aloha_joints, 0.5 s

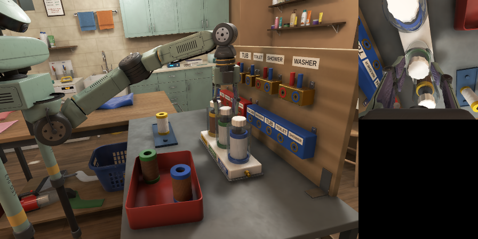R joints -28 116 91 58 67 103 -115, 838 -44 189, 0 0 -100, -99 15 0, 52. Torso joints 618. Base. Camera 597 -746 435, 9 93 -35, 99 -13 -9
[-0.483, 2.022, 1.581, 1.021, 1.174, 1.794, -2.004, 0.43, 0.618, 0.000, 0.000, 0.000]

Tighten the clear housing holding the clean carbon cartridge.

[-0.483, 2.039, 1.613, 1.022, 1.143, 1.776, -2.347, 0.27, 0.618, 0.000, 0.000, 0.000]
